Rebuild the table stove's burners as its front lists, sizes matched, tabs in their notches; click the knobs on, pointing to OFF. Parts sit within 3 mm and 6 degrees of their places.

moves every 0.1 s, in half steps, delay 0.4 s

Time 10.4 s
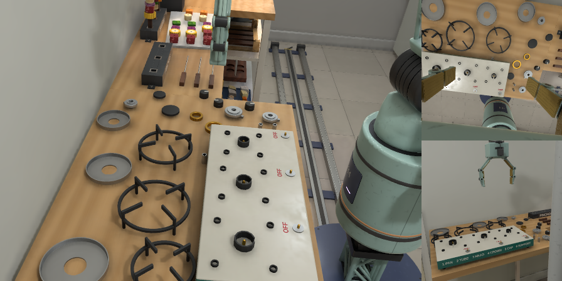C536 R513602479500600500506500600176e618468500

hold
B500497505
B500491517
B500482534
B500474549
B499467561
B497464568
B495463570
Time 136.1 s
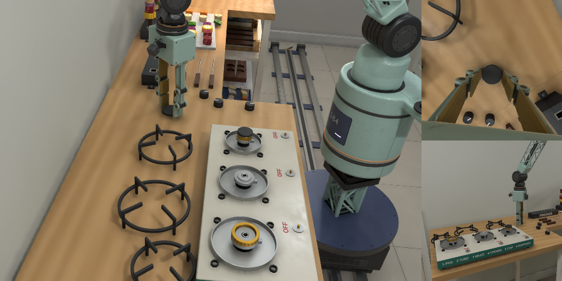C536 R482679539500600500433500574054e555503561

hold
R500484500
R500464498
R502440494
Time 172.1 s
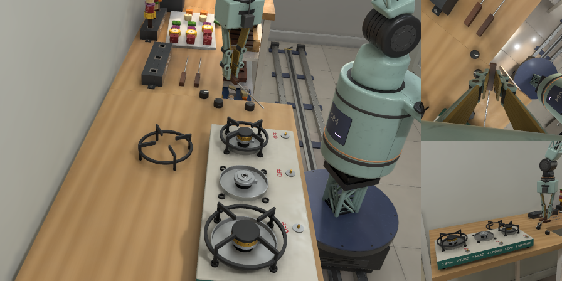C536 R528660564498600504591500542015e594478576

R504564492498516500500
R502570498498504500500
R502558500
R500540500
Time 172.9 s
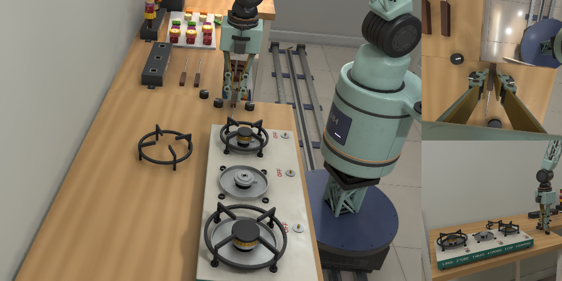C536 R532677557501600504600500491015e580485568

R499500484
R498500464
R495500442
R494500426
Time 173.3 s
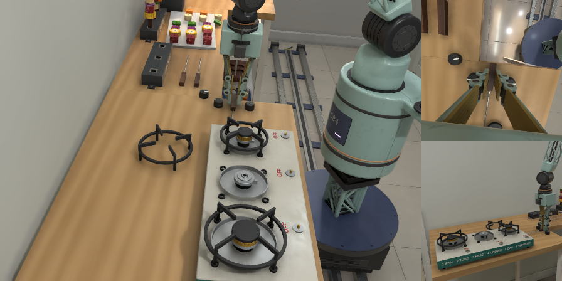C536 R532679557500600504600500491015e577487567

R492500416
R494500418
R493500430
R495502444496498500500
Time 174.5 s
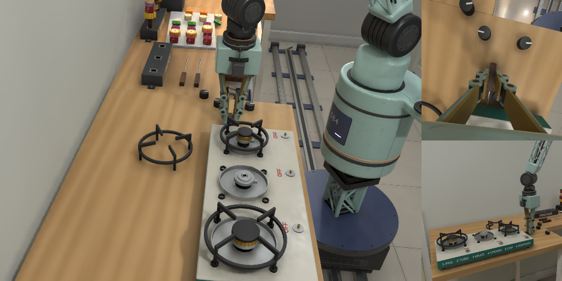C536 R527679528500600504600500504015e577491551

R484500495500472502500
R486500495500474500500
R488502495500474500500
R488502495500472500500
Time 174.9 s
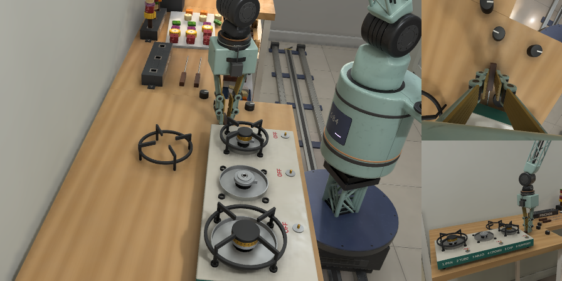C536 R523679528499600504598500522015e576491551

R486500493500472500500
R484500491500470500500
R484500489500470500500
R486500489500470500500
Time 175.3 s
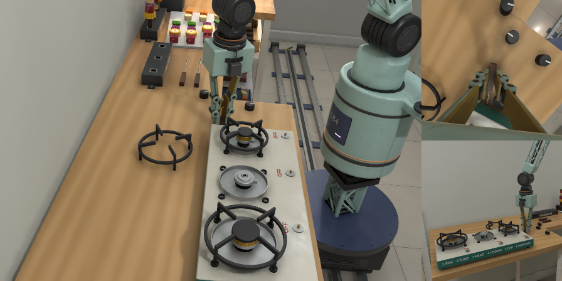C536 R520679527499600503592500539015e574492550

R486500489500470500500
R487500487500468500500
R488500489500468500500
R490500490500470502500
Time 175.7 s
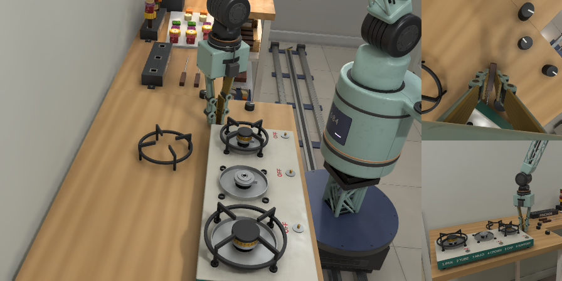C536 R516679524498600503584500554016e573493549

R490502490500470500500
R492502490502468500500
R494502492502470500500
R498500494500470500500
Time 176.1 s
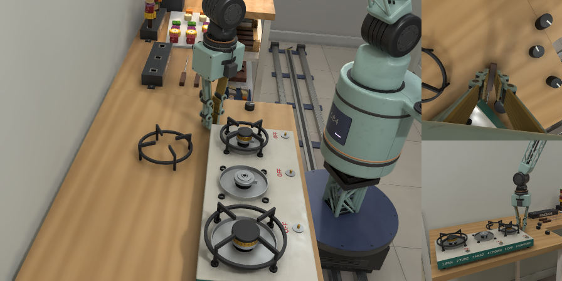C536 R513679522497600502572500569016e572495548

R496500490500470500500
R495500486500470500500
R495500488502472500500
R496500492502478498500
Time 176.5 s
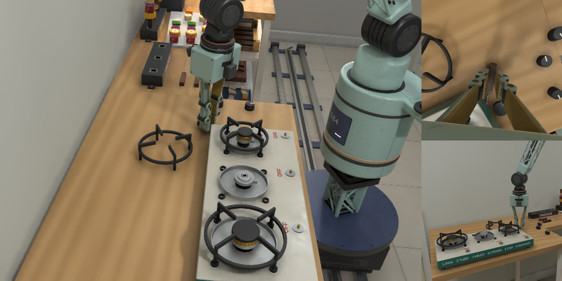C536 R511679519496600502559500581016e571496547

R500500496500486498500
R502500500500492500500
R502500502
hold
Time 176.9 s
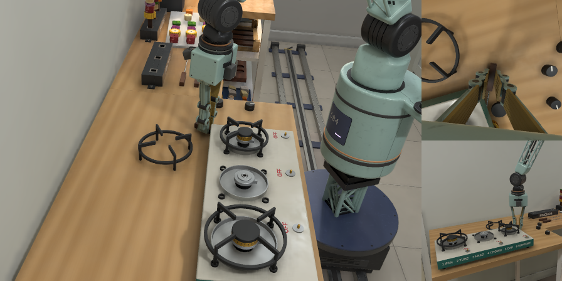C536 R509679516496600502545500589016e570496546

R500500500
hold
hold
R494500500
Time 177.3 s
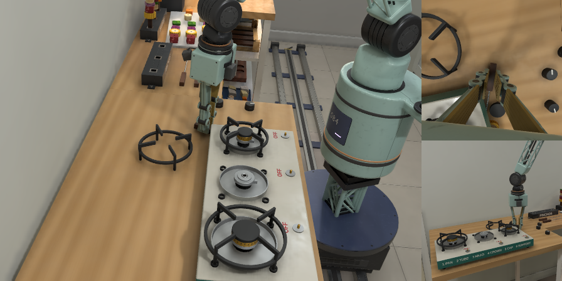C536 R509679516496600502541500591015e570496545

R484500499
R472500507
R459500514
R443500525
R430502533
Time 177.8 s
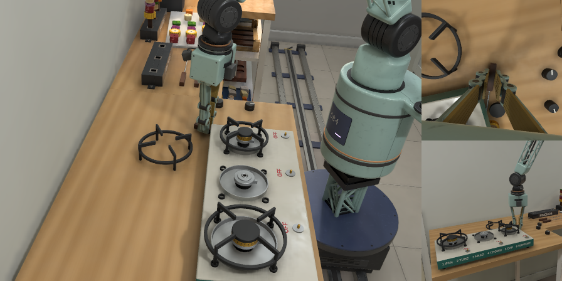C536 R509679516496600502541500591015e570496545

R424500532
R428500531
R439500527
R451502522
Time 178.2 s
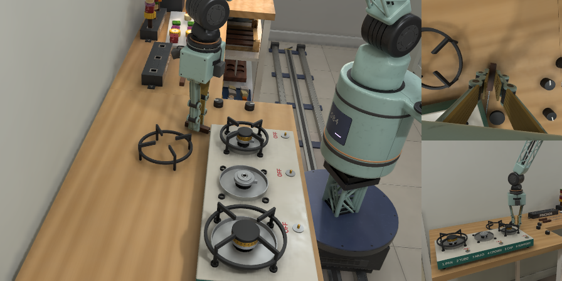C536 R500679519497600502540500591015e565499547

R467500516
R477498511
R490486504
R498470500
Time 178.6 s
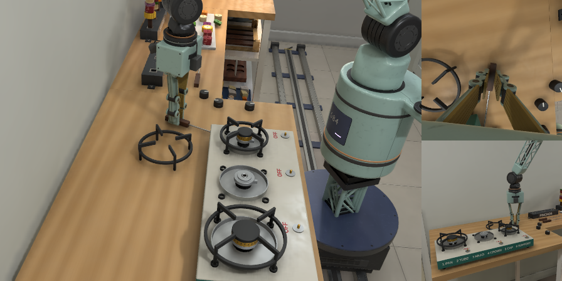C536 R486679525498600501541500591015e557503552

R502448500
R500432500
R504432508500496498500
R509444520500490498500
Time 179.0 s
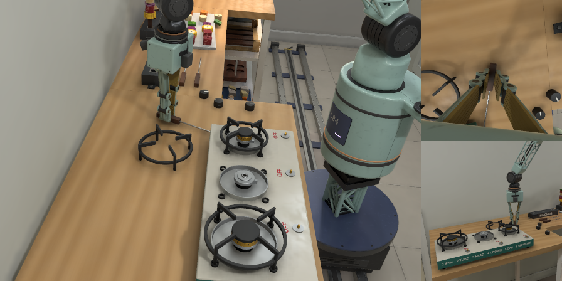C536 R480678528497600502541500591015e556504554

R522464543500472498500
R533478564500450498500
R541490574500436498500
R542494576500434498500
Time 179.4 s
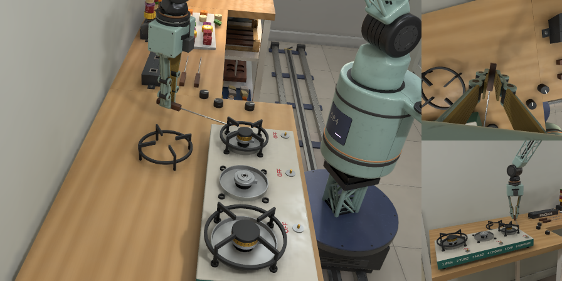C536 R481665528496600502540500592015e563498556

R542498578502434496500
R540498578504432496500
R540500578504432496500
R542500578504432496500
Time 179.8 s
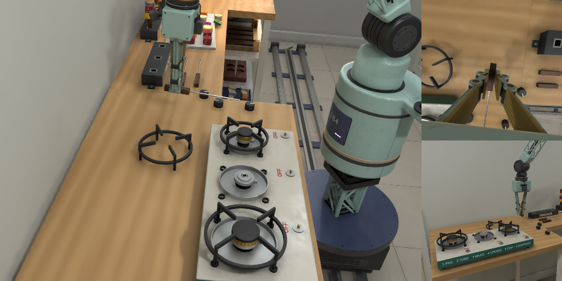C536 R487660540496600500508501600015e570491565

R542502578504432496500
R540506578504434498500
R540510578504434498500
R542516578504432498500
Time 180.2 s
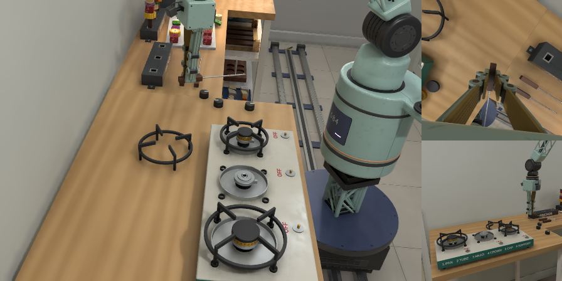C536 R496659557497600498459501591015e575487574

R540526576506430496500
R535542568506430498500
R527556553506438498500
R518560533504460498500
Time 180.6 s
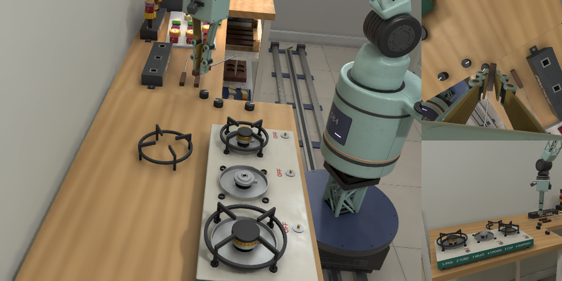C536 R504661573498600497420500561015e579484583

R507556512504482498500
R502542502
R498526500502498500500
R498512500
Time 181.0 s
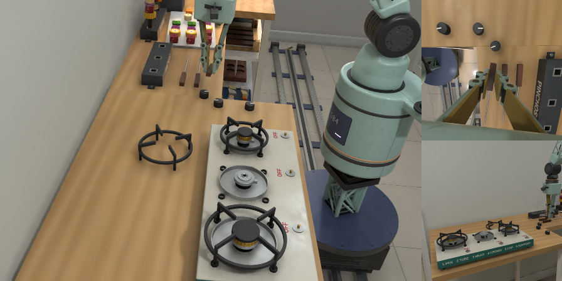C536 R512669588500600499401500515015e577485590

hold
hold
hold
hold
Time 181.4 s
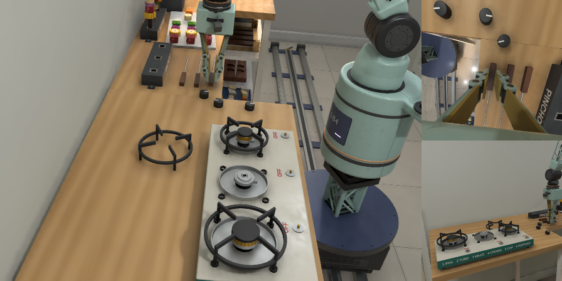C536 R513678589501600500400501507015e569490590

R500502500
R500506500
R500506500
R500504500
R500500500
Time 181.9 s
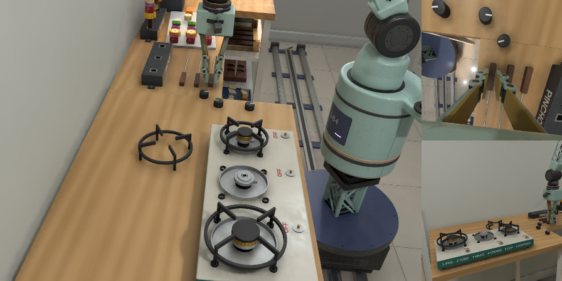C536 R513678589500600500400500507015e569490590

hold
hold
hold
hold
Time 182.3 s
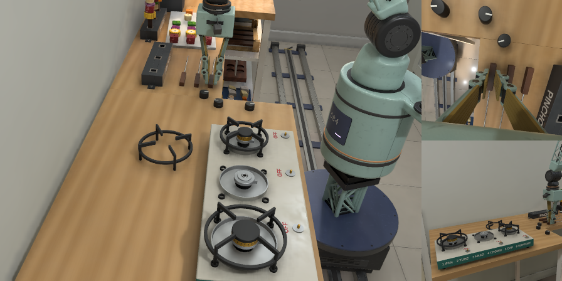C536 R513679589500600500400500507015e568490590

hold
R500500500500500500513
hold
R500500498
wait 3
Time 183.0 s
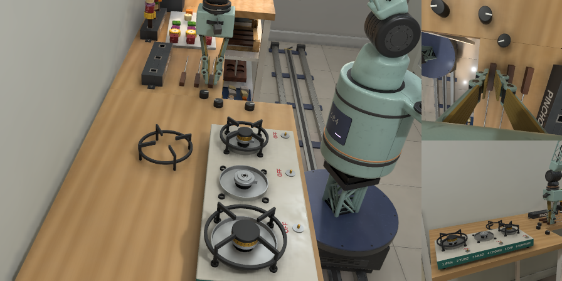C536 R513679589500600500400500507015e568490590

R500484500
R500466500
R502450500
R500448500
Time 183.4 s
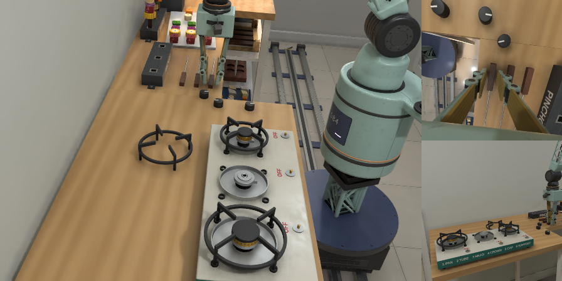C536 R513679589500600500400500507029e568490590

R500458500
R500472500
hold
R500496500
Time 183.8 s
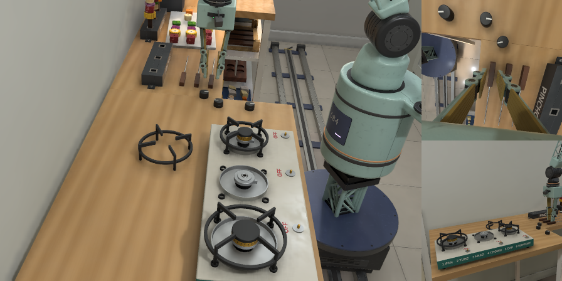C536 R513672589500600500400500507029e573487590

hold
hold
B500500501
B499497509
